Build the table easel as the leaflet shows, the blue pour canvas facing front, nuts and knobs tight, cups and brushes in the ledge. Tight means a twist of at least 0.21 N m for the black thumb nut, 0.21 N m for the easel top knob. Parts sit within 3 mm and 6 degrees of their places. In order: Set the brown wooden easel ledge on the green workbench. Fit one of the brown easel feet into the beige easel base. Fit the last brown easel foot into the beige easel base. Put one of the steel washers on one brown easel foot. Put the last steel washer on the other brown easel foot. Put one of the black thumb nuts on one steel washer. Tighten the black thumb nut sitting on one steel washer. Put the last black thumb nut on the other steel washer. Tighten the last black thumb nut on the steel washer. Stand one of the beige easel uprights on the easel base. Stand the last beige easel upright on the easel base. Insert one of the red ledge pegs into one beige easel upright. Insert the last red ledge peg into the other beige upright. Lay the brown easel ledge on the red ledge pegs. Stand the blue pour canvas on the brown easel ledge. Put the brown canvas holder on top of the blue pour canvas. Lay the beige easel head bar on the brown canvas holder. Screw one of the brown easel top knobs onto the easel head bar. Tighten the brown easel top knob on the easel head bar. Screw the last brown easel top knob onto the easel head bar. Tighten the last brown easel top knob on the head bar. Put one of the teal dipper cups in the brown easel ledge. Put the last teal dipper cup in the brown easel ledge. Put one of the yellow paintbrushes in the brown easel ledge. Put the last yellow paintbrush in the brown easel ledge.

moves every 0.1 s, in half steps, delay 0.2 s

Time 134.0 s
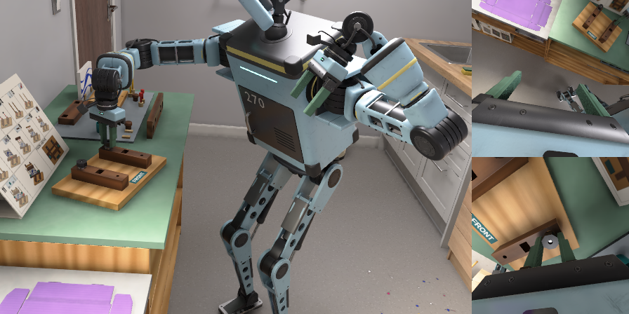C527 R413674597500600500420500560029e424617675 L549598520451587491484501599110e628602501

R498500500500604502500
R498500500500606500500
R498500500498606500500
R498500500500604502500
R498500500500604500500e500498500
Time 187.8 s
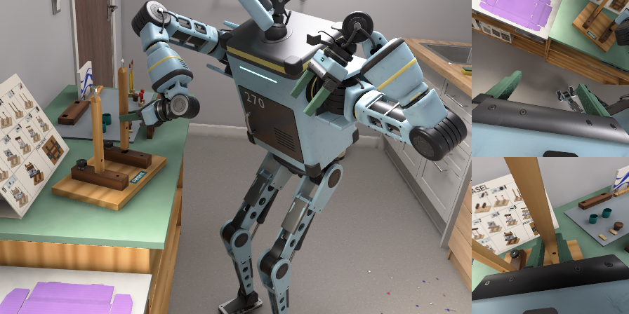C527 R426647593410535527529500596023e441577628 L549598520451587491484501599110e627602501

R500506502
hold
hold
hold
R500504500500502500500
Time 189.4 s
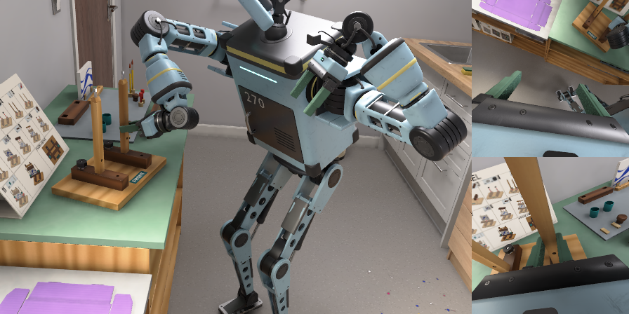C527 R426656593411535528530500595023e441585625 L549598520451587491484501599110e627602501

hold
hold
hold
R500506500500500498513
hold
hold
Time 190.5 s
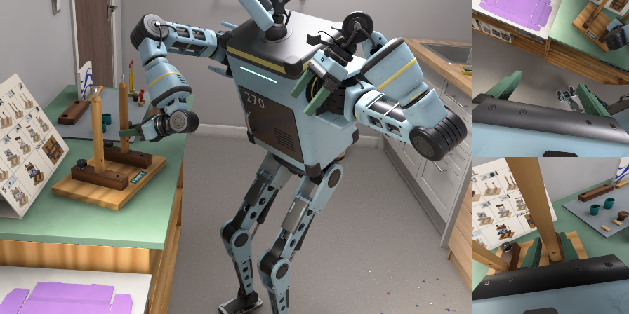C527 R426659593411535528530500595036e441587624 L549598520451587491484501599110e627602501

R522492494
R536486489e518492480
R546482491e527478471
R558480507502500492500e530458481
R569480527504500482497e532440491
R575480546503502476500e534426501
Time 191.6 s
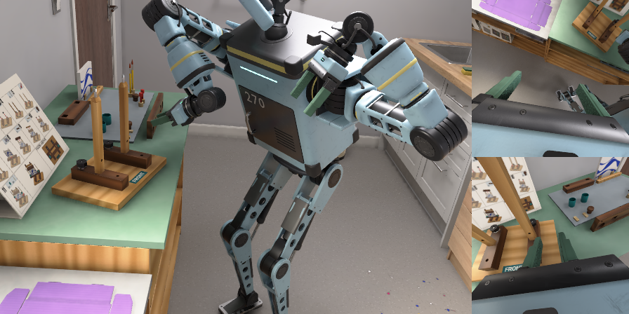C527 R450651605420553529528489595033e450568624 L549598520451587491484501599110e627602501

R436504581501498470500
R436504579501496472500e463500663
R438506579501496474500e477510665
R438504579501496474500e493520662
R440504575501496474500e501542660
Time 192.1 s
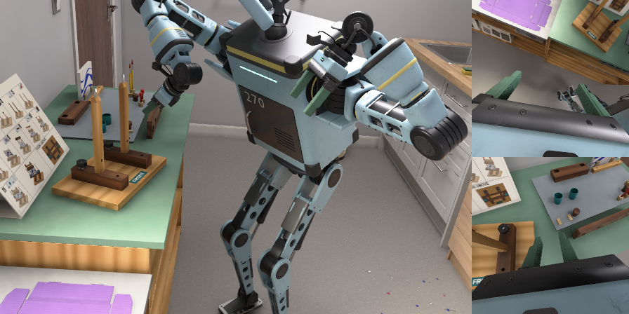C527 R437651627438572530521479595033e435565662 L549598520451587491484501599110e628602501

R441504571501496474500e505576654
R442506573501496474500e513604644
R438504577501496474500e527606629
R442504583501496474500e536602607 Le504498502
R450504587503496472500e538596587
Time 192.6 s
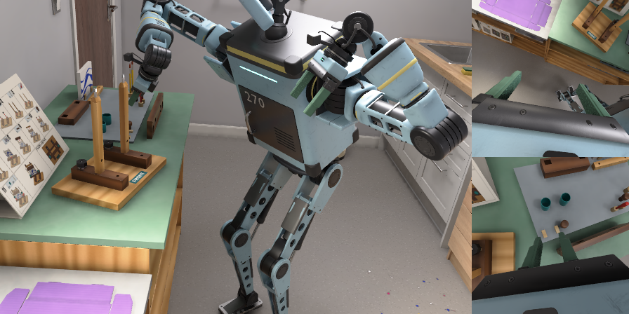C527 R420652647456585529512474596033e435580704 L549598520451587491484501599110e628602501

R476502593501496468500e546580577
R508504596499494466500
R542500591497492468500
R566500583495492470500e569556563
R580500576495494472500e575538556
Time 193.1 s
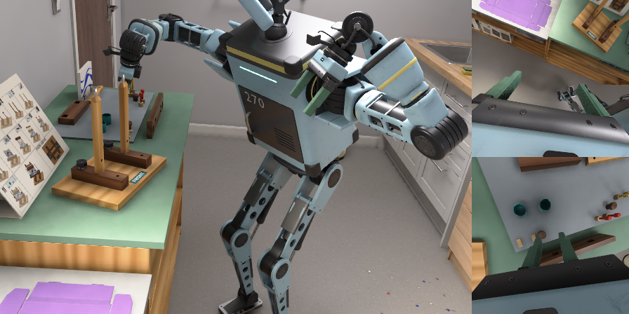C527 R411652671481594529501471596033e447604729 L549598520451587491484501599110e628602501

R584502574497494472500e577522550
R574504576495494470500e579508546
R560508583495494468500e577492542
R526514587493494466500e563476529
R492520586491492466500e534460517
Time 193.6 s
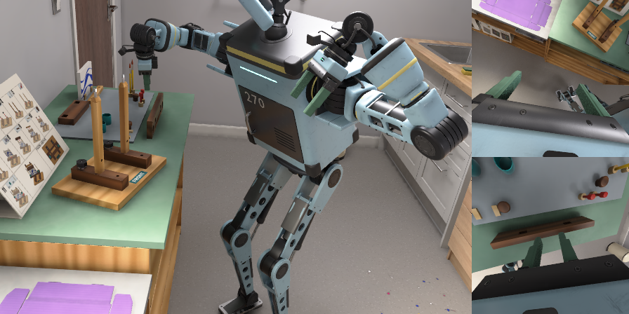C527 R429653693506597524487477596033e467614744 L549598520451587491484501599110e628602501

R460524579491494470500e496454500
R439526571491494474500e468456487
R431528567491494476500e445466475
R429528566491494476500e435482467
R439528555494496480500
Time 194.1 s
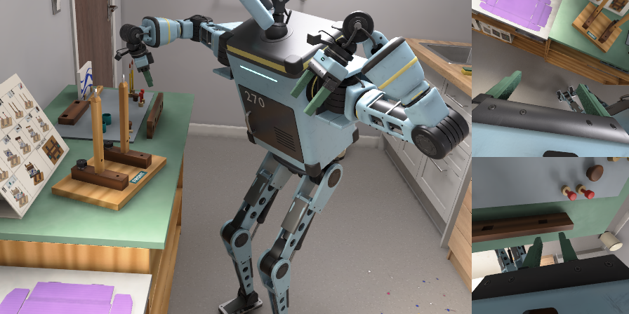C527 R425658715533593518477490597033e473604747 L549598520451587491484501599110e628601501

R457532543496496484500
R479530526498496492500
R496528510
R504520502
hold
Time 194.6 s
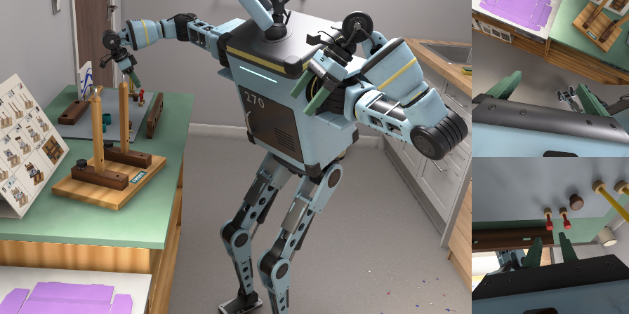C527 R412667728548587513473500596033e460603740 L549598520451587491484501599110e628602501

R500502498500500500500
hold
hold
hold
R504508500
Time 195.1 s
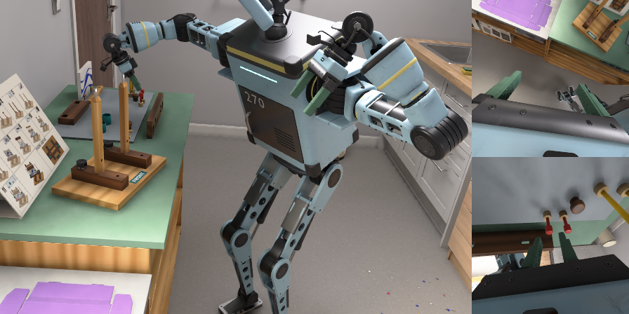C527 R413669728548587514472500596033e460603740 L549598520451587491484501599110e628602501

R506516500500500498500
R508524502
R508526502
R510524502
R508520502
hold
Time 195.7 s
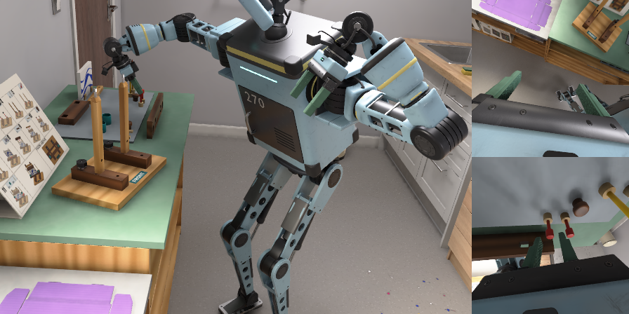C527 R414674728549586514472500596033e460604740 L549598520451587491484501599110e628602501

R500504500
hold
R500500500500500500467
hold
hold
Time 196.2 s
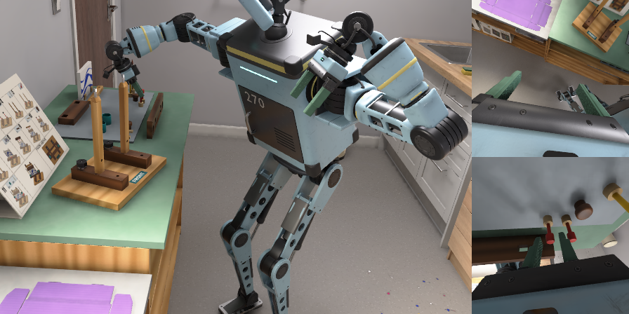C527 R415676728548586514472500596033e460603740 L549598520451587491484501599110e628602501

hold
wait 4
R500488500
R500472500
R500452500
R500436500
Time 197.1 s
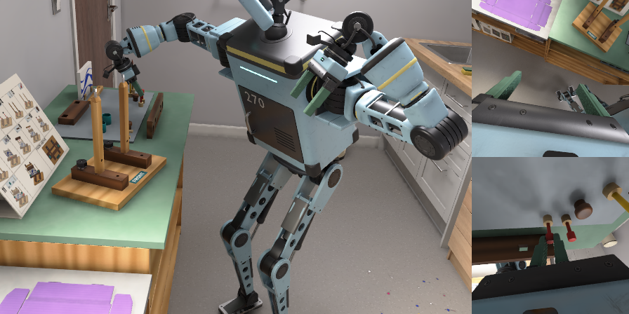C527 R415675728548586514472500596014e460603740 L549598520451587491484501599110e628602501

R500430500
R502430500
R500446500
R500464500
R500482500e502492500
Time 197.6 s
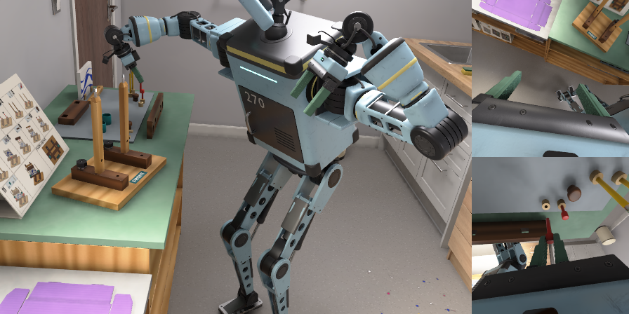C527 R415659728548587514472500596014e463601742 L549598520451587491484501599110e628602501

Re502492500
hold
hold
R508498490496492502500
R518496480494484504500e522478510
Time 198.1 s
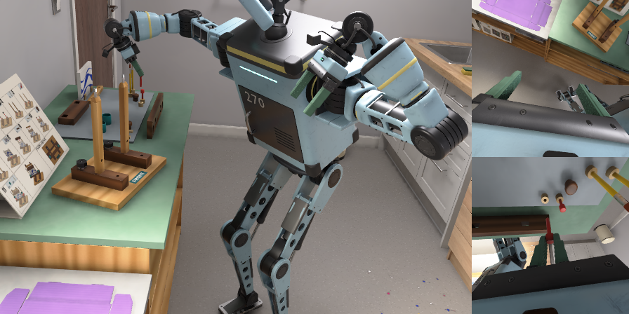C527 R415654728548586514472500596014e463600742 L549598520451587491484501599110e628602501

R529492469490476506500e530462511
R539490461488470508500e534456511
R543490457486466508500e540454511
R543490455484464508500e538454507
R541490455484464506500e536464507
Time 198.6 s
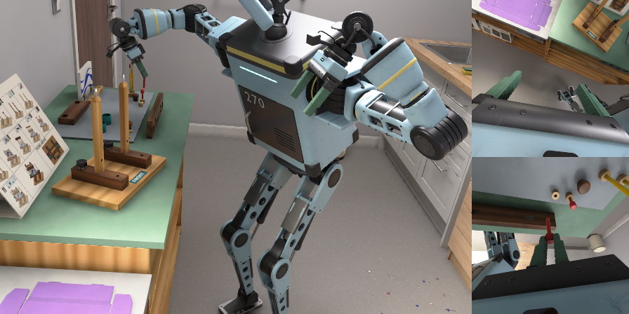C527 R421653722542589516456504590014e469593744 L549598520451587491484501599110e628602501

R541490455484466506500e536480509
R541490455484466508500e536490511
R539492455484466508500e534496511
R535492455486466508500e526500509
R527494455486466506500
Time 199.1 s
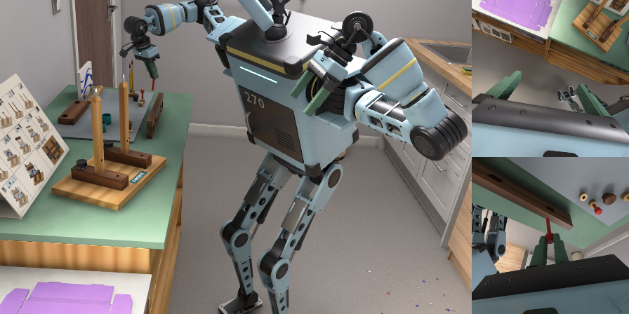C527 R433650711530594515429511569014e479585747 L549598520451587491484501599110e628602501

R515494456486466508500
R505494456486464508500
R495494456490464508500
R485496456494464508500
R475500459496464510500
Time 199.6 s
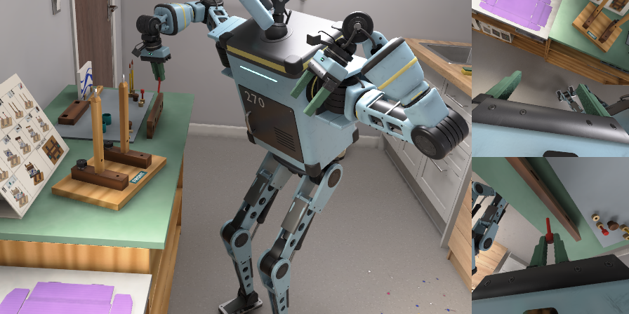C527 R439648699518598511410512541014e483586749 L549598520451587491484501599110e628601501

R465500457494462510500
R457500457494464510500
R451500457496464510500e448528481
R449500459496462510500e450528479
R447500457496462510500e452528479
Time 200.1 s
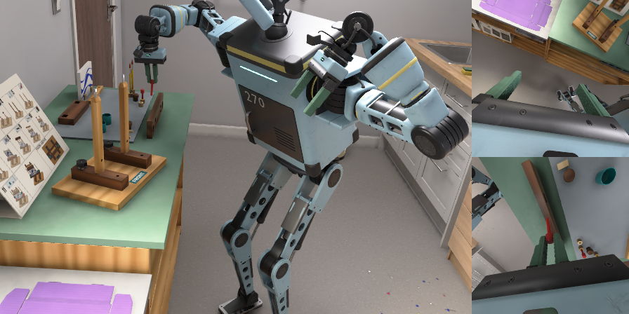C527 R432648687506599510400505508014e473590746 L549598520451587491484501599110e628601501

R449500457498464510500
R449500457500464510500
R449500459502462512500
R451500457502462512500
R451500457502464512500
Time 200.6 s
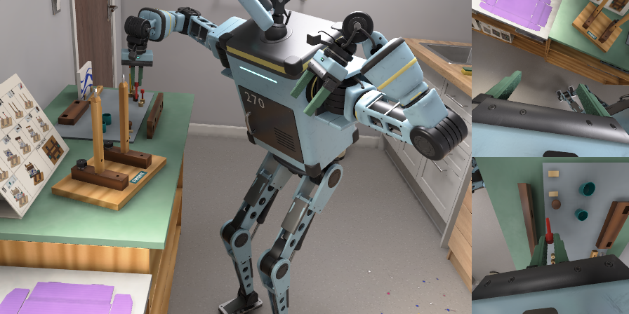C527 R418648675494600507404496474014e459598739 L549598520451587491484501599110e628602501

R453500457504464512500
R457500457504464512500
R465500457504464512500
R477500456504464512500
R487498454506464512500
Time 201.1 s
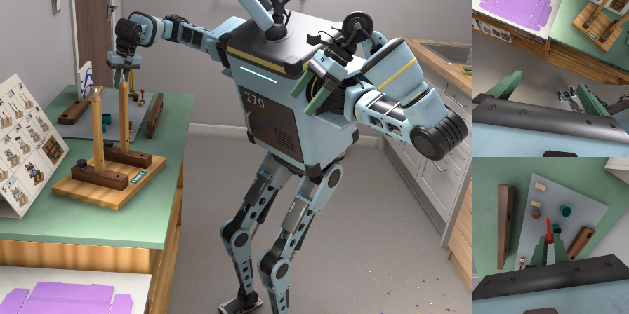C527 R406648663481598506419488442014e448605730 L549598520451587491484501599110e628602501

R495498452508464512500e473510471
R503498452510464512500
R515498452510466512500
R525502451512466512500
R531500449512466512500
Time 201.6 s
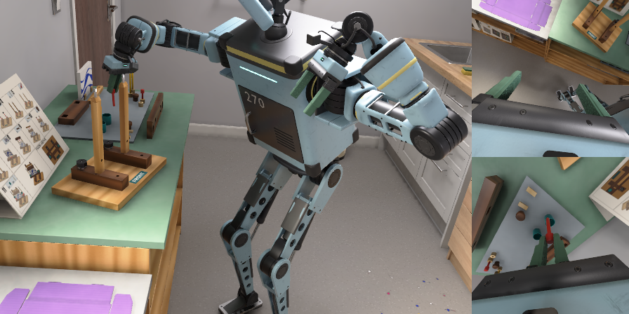C527 R403647651469595504445485418014e441609723 L549598520451587491484501599110e628602501

R535500449512466512500
R537500447512466512500
R535498447512466512500
R535498447512464512500
R537500449514466512500
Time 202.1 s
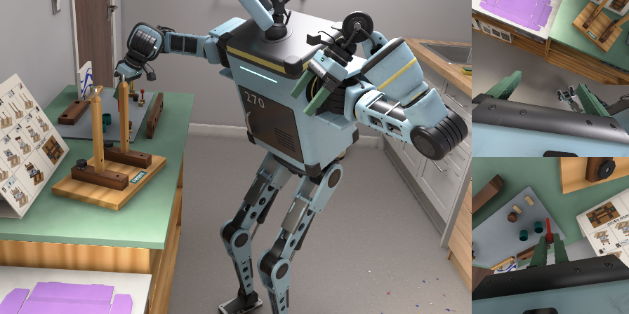C527 R412647637457590502475490404014e435613713 L549598520451587491484501599110e628602501

R537500449516468512500e473500441
R537498447518470512500e473484431
R537498449520470514500e474476427
R537498449520470514500e476470426
R535500449520470512500e480464424
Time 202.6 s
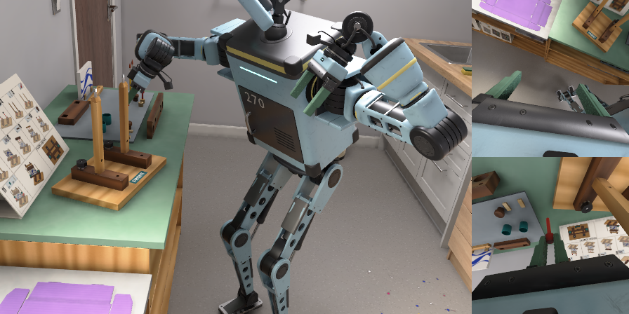C527 R422647624447585499506503400014e428615697 L549598520451587491484501599110e628602501

R535498449518470512500e486458422
R537498447518470514500e490452418
R537498447520470514500e496448414
R537496447520470514500e502442414
R537498447520470512500e510442414
